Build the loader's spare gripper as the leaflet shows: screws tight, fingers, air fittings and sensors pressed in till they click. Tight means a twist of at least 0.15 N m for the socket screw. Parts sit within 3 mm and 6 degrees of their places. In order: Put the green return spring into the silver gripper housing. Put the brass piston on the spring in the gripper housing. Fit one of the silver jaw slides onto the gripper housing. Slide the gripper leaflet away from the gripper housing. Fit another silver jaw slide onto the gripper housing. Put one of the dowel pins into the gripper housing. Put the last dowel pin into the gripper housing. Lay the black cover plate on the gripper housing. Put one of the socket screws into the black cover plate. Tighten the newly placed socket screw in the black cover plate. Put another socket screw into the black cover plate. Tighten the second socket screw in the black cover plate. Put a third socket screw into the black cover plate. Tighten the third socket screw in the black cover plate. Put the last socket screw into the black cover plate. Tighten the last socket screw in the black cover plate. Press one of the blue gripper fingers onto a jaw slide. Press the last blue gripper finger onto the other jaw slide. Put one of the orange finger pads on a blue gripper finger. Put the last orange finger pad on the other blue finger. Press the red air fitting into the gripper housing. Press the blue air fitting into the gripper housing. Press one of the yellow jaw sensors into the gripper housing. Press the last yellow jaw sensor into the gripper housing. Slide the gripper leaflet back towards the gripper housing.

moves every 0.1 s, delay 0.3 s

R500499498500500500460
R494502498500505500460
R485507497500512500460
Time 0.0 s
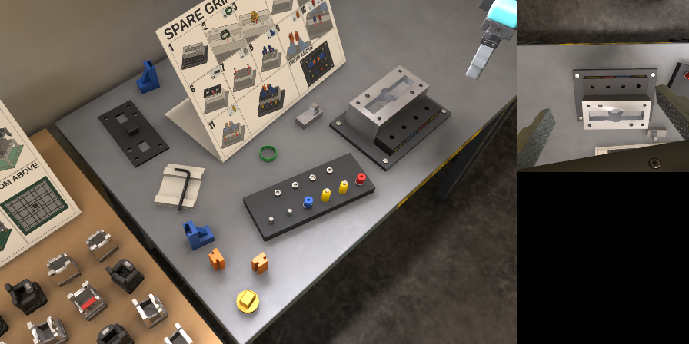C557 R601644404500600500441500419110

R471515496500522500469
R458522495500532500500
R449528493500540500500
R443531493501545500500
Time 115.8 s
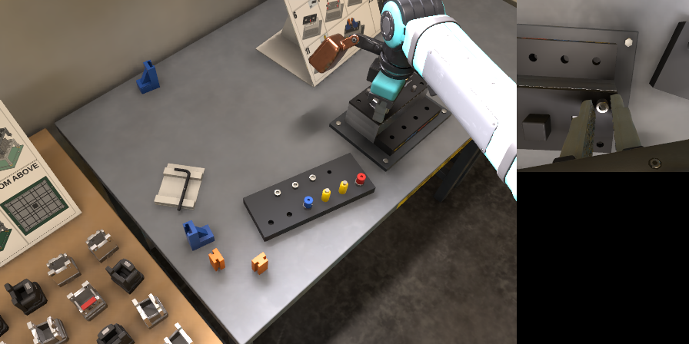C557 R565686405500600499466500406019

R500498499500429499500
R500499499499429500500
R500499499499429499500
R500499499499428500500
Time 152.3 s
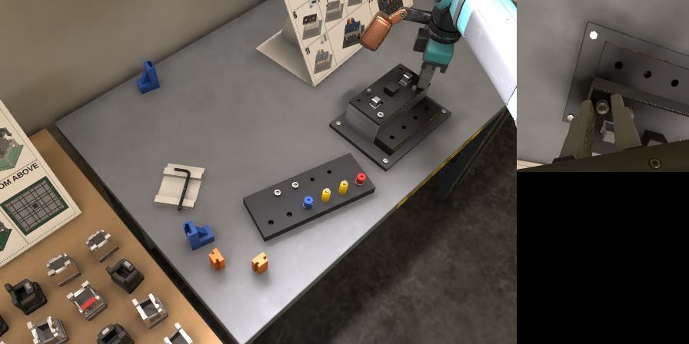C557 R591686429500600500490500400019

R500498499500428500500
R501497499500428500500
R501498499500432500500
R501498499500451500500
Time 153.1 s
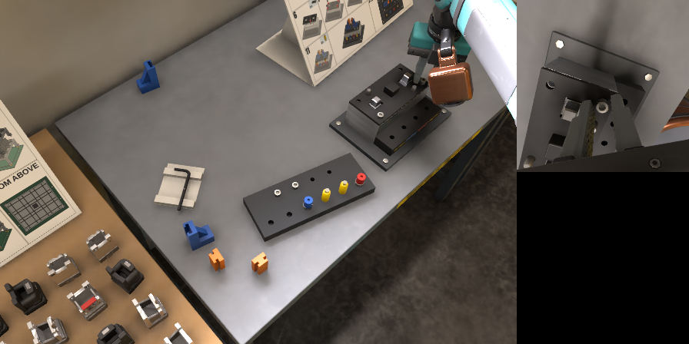C557 R591686429500600500599500485019

R500498498500510499481
R500498498500521500500
R500498498500540500500
R500499498500556500500
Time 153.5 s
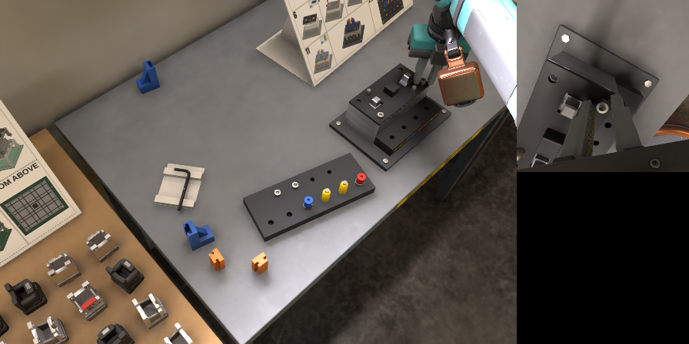C557 R591686429500600500599500489019

R500499498500567500500
R500499498500571500500
R500499498500572500500
R500499498500572500500
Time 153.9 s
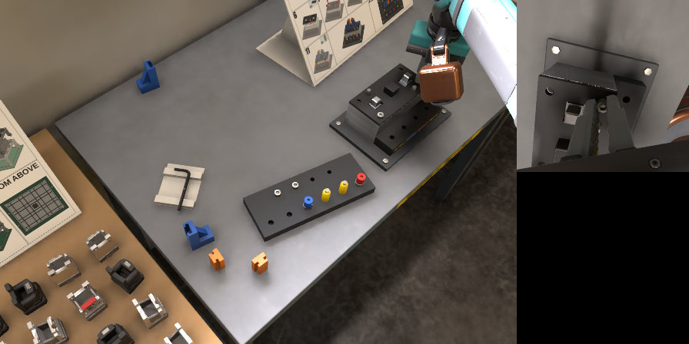C557 R591685429501600499584499446011

R500499498501572500500
R500499498501572500500
R500499498501572500500
R500499498500572500500
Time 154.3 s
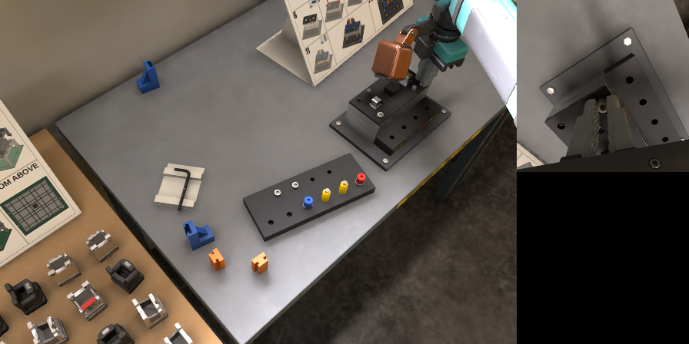C557 R591686429500600499528499404011

R500499499500572500500
R500499499500572500500
R500499499501572500500
R500499499501572500500
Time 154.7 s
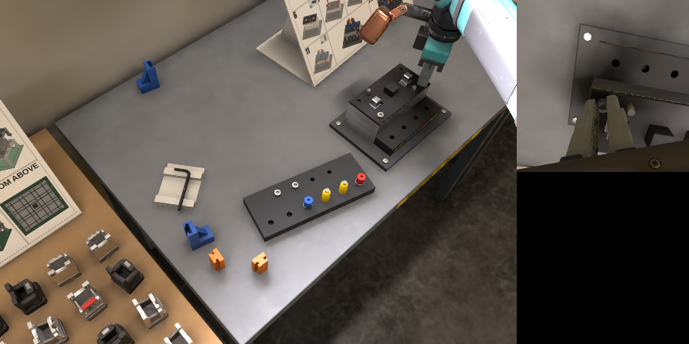C557 R591686429500600499449499414011

R500499499501572500500
R500499499500572500500
R500499499500571500500
R500499499500571499500
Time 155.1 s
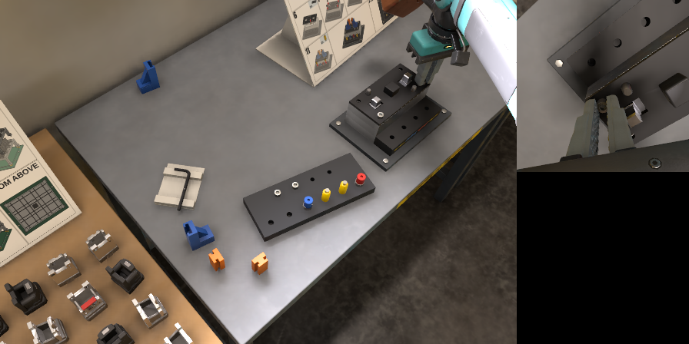C557 R591686429499600500402499478011

R500499499500571499500
R500499499500572499500
R500499499500572500500
R500499499500572500500
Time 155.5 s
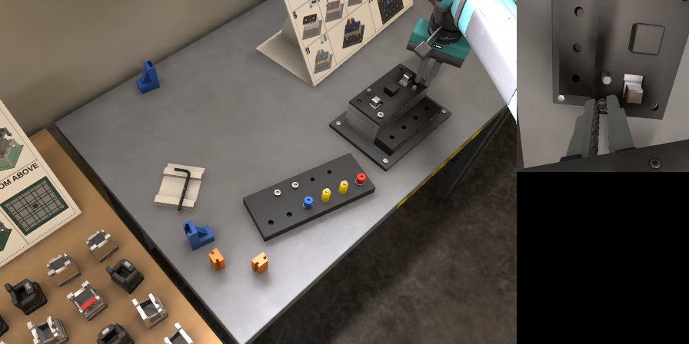C557 R591686429499600500418499557011

R500499499500572500500
R500499499500571500500
R500499499500571500500
R500499499500571500500
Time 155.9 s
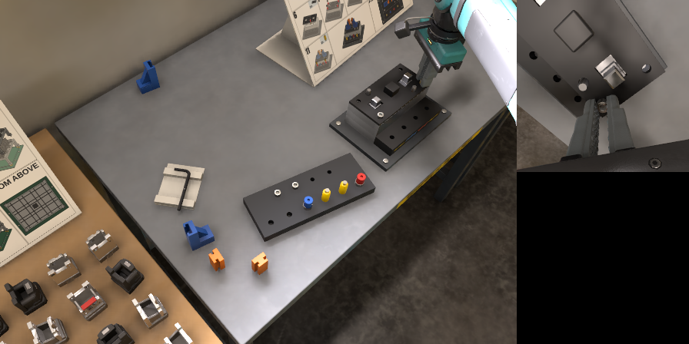C557 R591686429500600501485499599011

R500499499500572500500
R500499499500568500500
R500499499500549500500
hold
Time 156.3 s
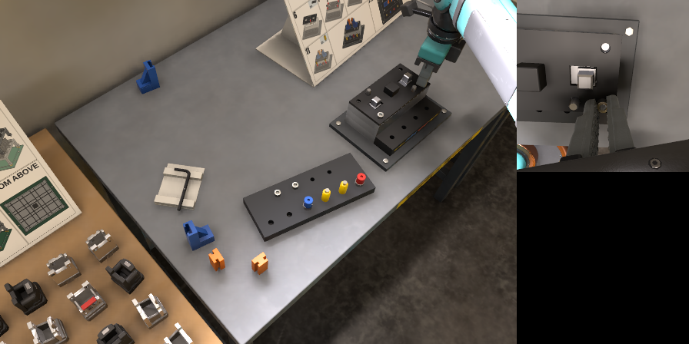C557 R591686429501600501570499572011

R500499499500509500500
hold
hold
hold
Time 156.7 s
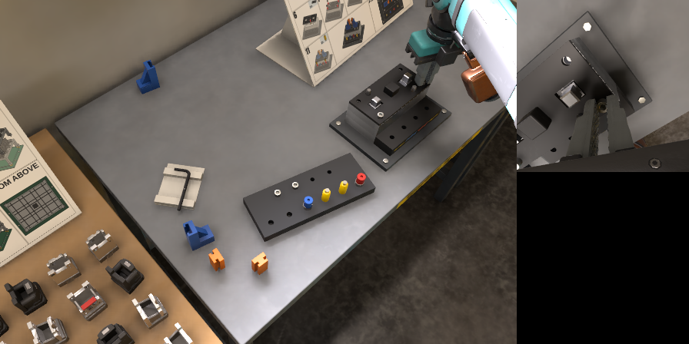C557 R591686429501600500596499528011

R500499499500490500510
R500499499500478500508
R500499499500459500500
R501498498500444500500
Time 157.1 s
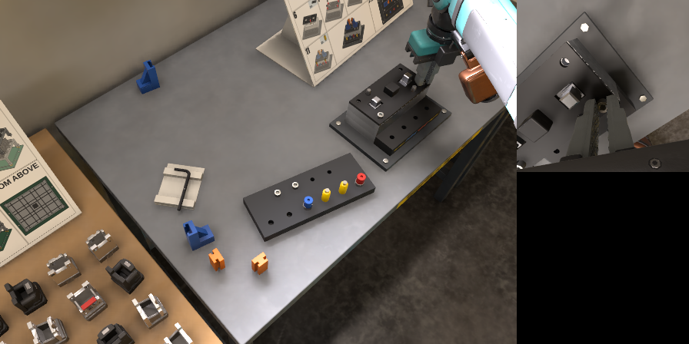C557 R591686429501600500597499526011

R501498498500434500500
R500498498500430500500
R500498499500428500500
R500498499500428500500
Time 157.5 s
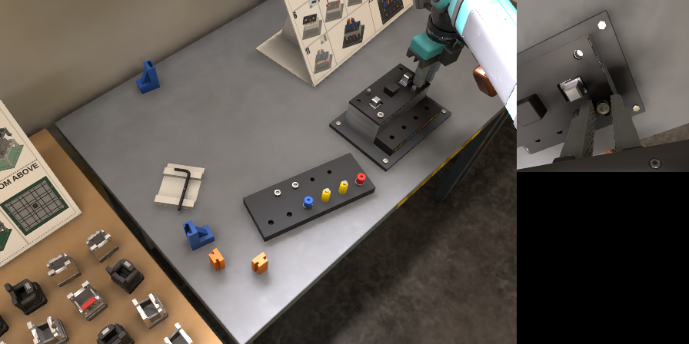C557 R591686429501600500581499559019

R500498499500428500500
R500498498501429500500
R500498498501429501500
R500498498501428501500
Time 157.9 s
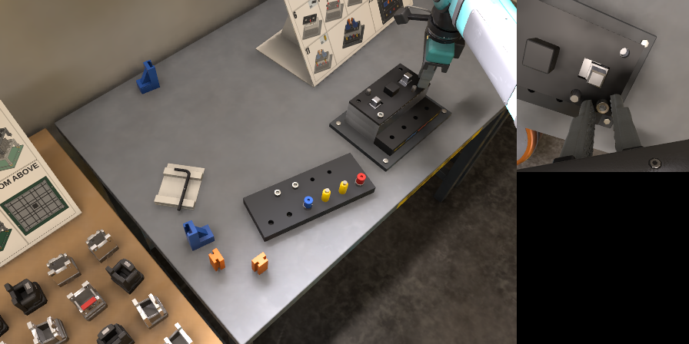C557 R591686429500600500513500599019

R500498499500428500500
R500498499500428500500
R500498499500429500500
R501498498500429501500
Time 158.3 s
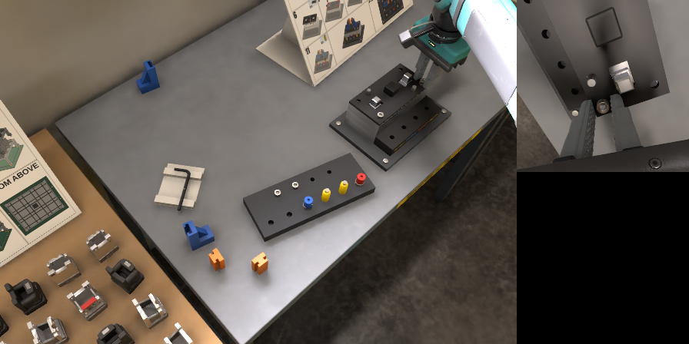C557 R591686429500600500437500578019

R501498498501429501500
R501498498500428501500
R500498499500428501500
R500499499500428500500
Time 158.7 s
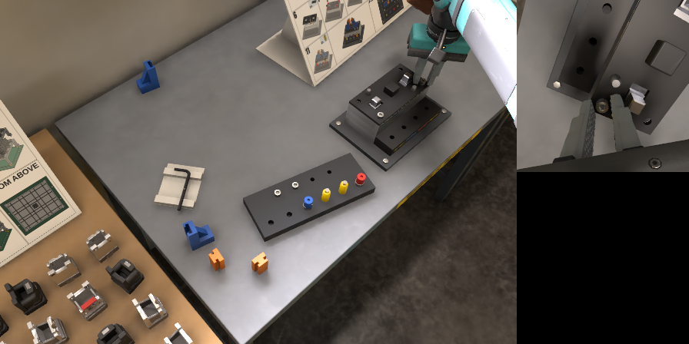C557 R591686429500600500400500507019

R500499499500429500500
R500498498500429500500
R500498498500429500500
R500498499500428501500
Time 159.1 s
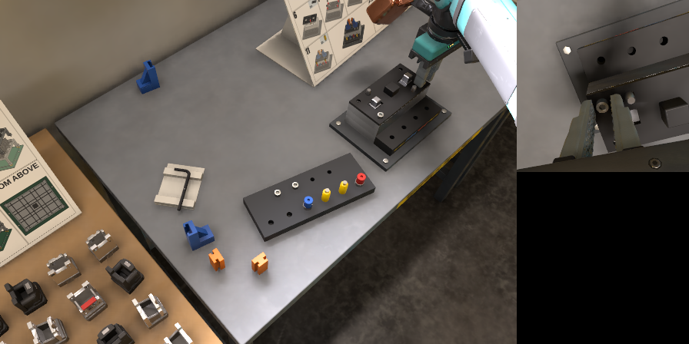C557 R591686429500600500434500424019

R501498499499428500500
R501498499499428500500
R501498499499429500500
R500499499500429500500
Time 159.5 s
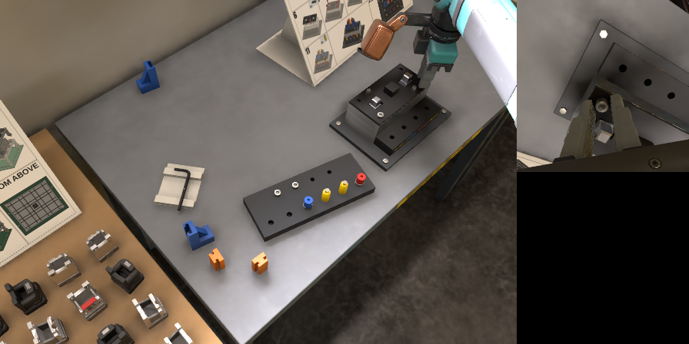C557 R591686429500600500510500401019

R500498499500429500500
R500499499500432500500
R500498499500451500500
R500499499500473500500
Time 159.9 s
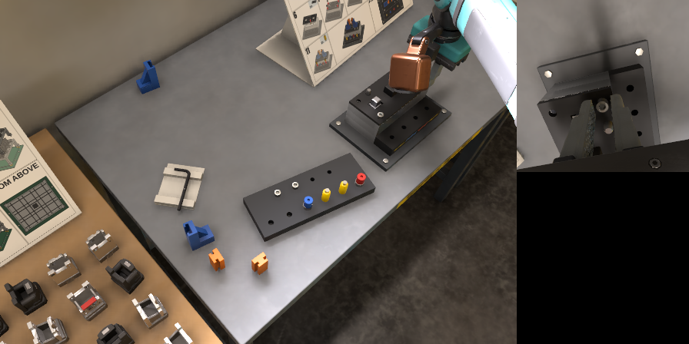C557 R591686429500600499573500432019

hold
R500498498
hold
hold
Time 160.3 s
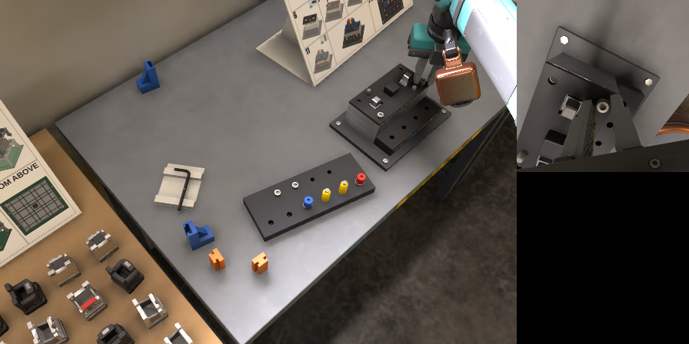C557 R591686429500600500599500488019

hold
R500498499500510499481
R500498499500522500500
R500499499500540500500
R500499499500556500500
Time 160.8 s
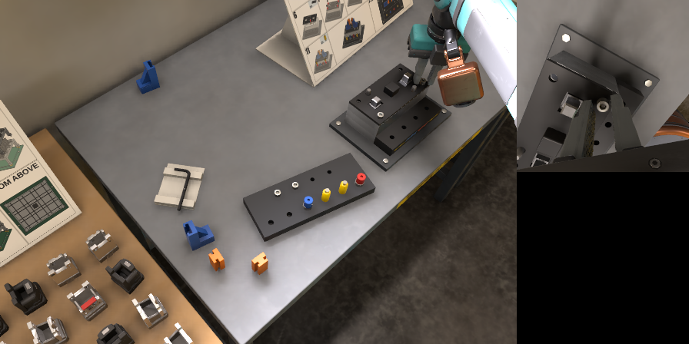C557 R591686429500600500599500488019

R500499499500566500500
R500499499500571500500
R500499499501571500500
R500499499501571500500
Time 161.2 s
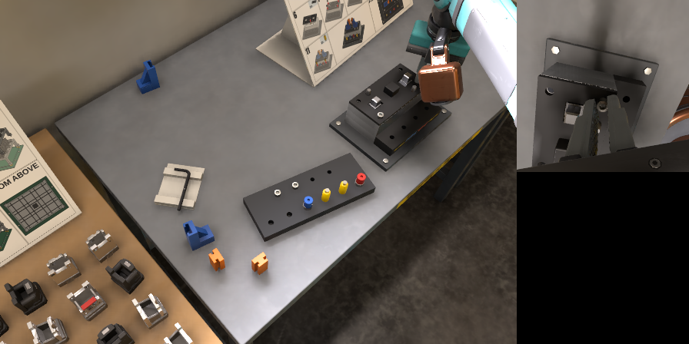C557 R591686429501600499584499445012

R500499499501571500500
R500499499501572500500
R500499498501572500500
R500499498501572500500
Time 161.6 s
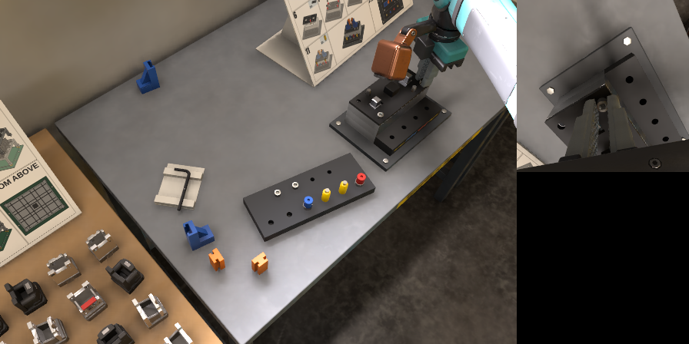C557 R591686429501600499518499402012

R500499498501571500500
R500499498501571500500
R500499498500571500500
R500499498500572500500
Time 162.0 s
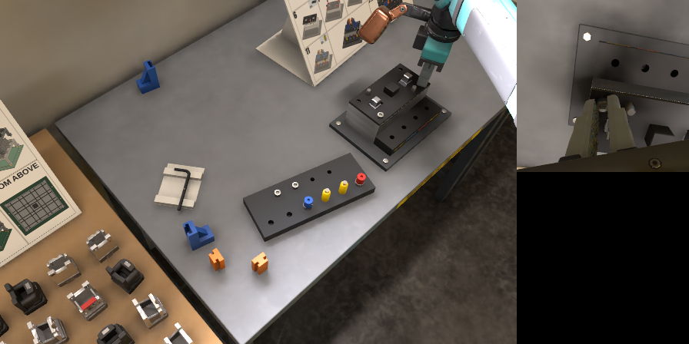C557 R591686429500600499449499414012

R500499498500572500500
R500499498500572500500
R500499498500571500500
R500499498500571500500
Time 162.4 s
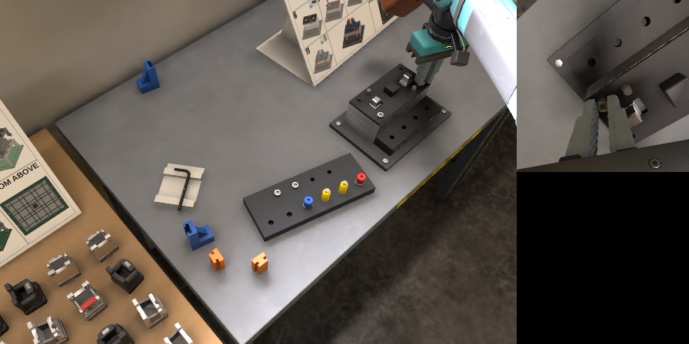C557 R591686429499600500401499489012

R500499498500571500500
R500499498500572499500
R500499498500572499500
R500499498500572500500
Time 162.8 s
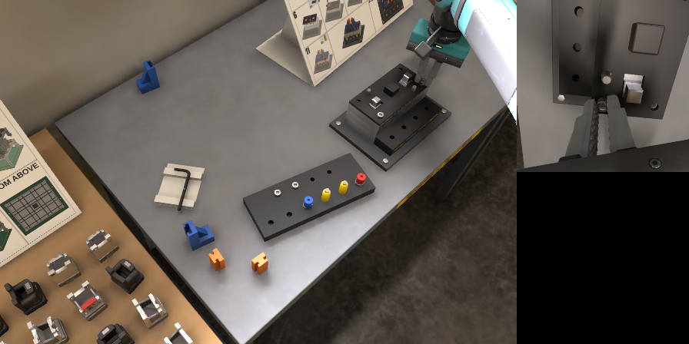C557 R591686429499600500418499557012

R500499498500571500500
R500499498500571500500
R500499499500571500500
R500499499500572500500
